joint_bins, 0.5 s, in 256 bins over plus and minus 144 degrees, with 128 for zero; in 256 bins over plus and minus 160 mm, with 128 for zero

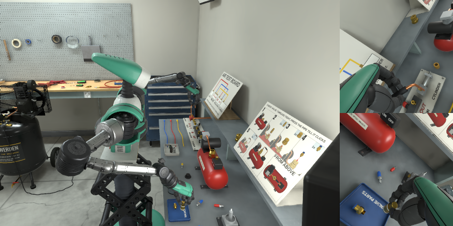R joints 83 121 -110 142 -128 34 -151, 291 -366 87, -1 0 -100, 99 11 0, 7, tips 15 35 124, 25 57 126, 6 56 124, -10 43 56, -22 42 51. L joints 84 91 -64 113 101 -68 -7, 443 351 302, 1 0 -100, -87 50 -1, 8, tips 15 -35 124, 23 -58 125, 6 -58 125, -10 -43 56, -22 -42 51. Torso joints 299. Base. Camera 184 -1119 818, 6 93 -37, 100 -6 0

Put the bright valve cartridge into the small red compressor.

127 125 134 128 136 136 126 0 128 128 128 128 128 128 128 128 128 128 128 128 128 128 128 128 128 128 128 128 128 128 0 128 128 128 128 128 128 128 128 128 128 128 128 128 128 128 128 128 128 128
